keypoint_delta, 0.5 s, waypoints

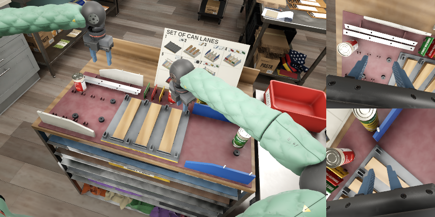R 129 643 586, 15 98 13, 60 1 -80, 30. L -236 561 762, 0 100 -1, 97 0 -26, 60. Camera 756, 5 75 66, 100 -7 0

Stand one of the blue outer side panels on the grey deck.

R654483531508505481441505461 L499500499500499501500499501
